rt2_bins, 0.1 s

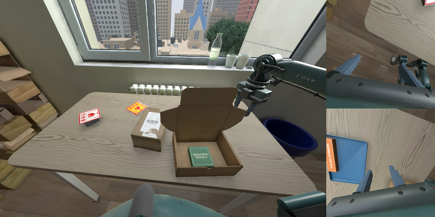R 455 -429 131, -1 0 -100, -96 -27 1, 48. L 339 490 204, 0 0 -100, 0 -100 0, 110. Base. Head -8 38. Camera 115 -12 448, 78 -11 -61, -14 -99 0

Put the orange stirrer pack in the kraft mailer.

0 144 130 125 128 128 114 145 128 128 128 128 128 128 0 128 128 128 128 128
